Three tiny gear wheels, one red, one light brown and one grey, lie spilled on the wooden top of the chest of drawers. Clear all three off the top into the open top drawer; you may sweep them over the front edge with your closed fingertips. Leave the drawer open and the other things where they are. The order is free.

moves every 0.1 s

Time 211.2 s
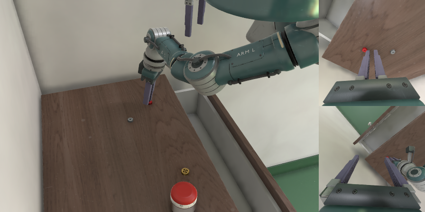C541 R522615474500600500452500412080e568565503 L486666450484598507460500408011e521601397

L491510519501510503500
hold
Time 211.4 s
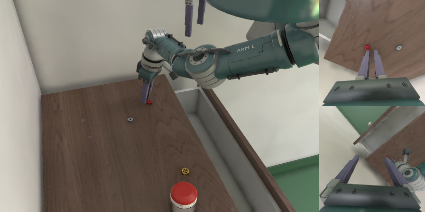C541 R522615475500600500452500412080e568566503 L484668455483598509453500412011e522601402

hold
hold
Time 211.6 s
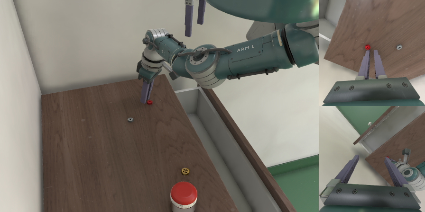C541 R522615474500600500452500412080e568565503 L483668455482598509452500412011e522601402

L494501511505505507500
L490501521508509513500
